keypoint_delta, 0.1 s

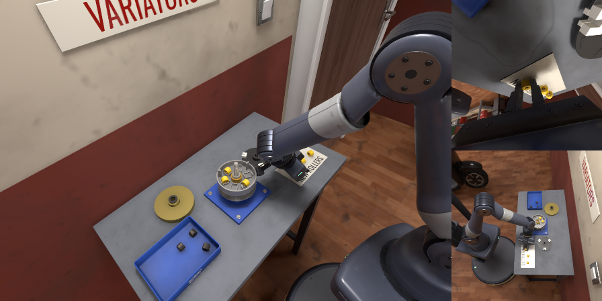R 200 612 498, 50 82 28, -48 0 88, 18. Camera 631, -4 71 70, 100 6 0

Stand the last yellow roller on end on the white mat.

R505493503480509511497508479
